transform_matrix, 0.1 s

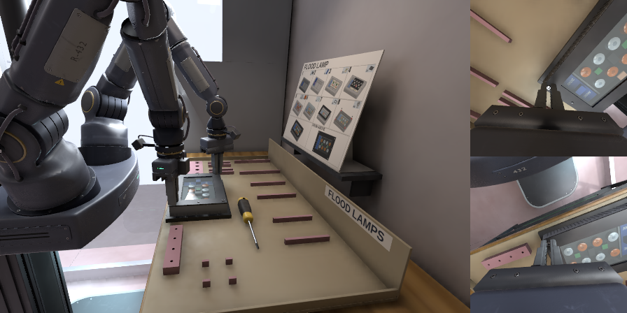R 300 -89 66, 0 0 -100, 30 95 0, 7. L 433 115 66, 0 1 -100, -85 -53 0, 7. Base. Camera 369 -672 365, 15 94 -30, 99 -15 2
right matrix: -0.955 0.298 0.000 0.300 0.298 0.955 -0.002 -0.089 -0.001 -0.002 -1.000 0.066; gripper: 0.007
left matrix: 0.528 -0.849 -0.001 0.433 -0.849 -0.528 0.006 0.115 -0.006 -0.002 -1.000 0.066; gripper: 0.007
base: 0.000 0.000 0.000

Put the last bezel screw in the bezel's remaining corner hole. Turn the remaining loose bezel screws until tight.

right matrix: -0.649 0.760 -0.002 0.299 0.760 0.649 -0.002 -0.088 0.000 -0.003 -1.000 0.066; gripper: 0.000
left matrix: 0.003 -1.000 -0.005 0.433 -1.000 -0.003 -0.001 0.114 0.001 0.005 -1.000 0.065; gripper: 0.000
